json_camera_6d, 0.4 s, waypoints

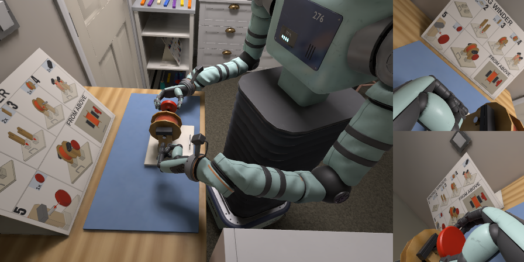R -89 -80 671, 0 75 -66, -100 -3 -3, 45, tips 12 10 104, 20 68 105, 5 68 105. L -89 40 565, -34 -56 75, 82 -57 -5, 0, tips 18 -37 68, 15 -40 104, 5 -37 62. Base. Camera 548, 4 -66 -75
{"right": {"position": [-0.089, -0.080, 0.671], "rotation": [0.042, -0.664, -0.747, -0.999, -0.030, -0.029], "gripper": 0.045, "thumb": [0.012, 0.010, 0.104], "index": [0.020, 0.068, 0.105], "middle": [0.005, 0.068, 0.105]}, "left": {"position": [-0.089, 0.040, 0.565], "rotation": [-0.457, -0.600, -0.657, 0.820, -0.569, -0.051], "gripper": 0.000, "thumb": [0.018, -0.037, 0.068], "index": [0.015, -0.040, 0.104], "middle": [0.005, -0.037, 0.062]}, "base": [0.000, 0.000, 0.000]}

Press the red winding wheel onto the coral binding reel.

{"right": {"position": [-0.089, -0.070, 0.663], "rotation": [0.039, -0.656, -0.754, -0.999, -0.028, -0.028], "gripper": 0.031, "thumb": [0.014, 0.041, 0.096], "index": [0.018, 0.052, 0.102], "middle": [0.005, 0.053, 0.101]}, "left": {"position": [-0.087, 0.029, 0.576], "rotation": [-0.457, -0.604, -0.653, 0.821, -0.569, -0.048], "gripper": 0.000, "thumb": [0.018, -0.038, 0.068], "index": [0.014, -0.039, 0.104], "middle": [0.005, -0.037, 0.062]}, "base": [0.000, 0.000, 0.000]}
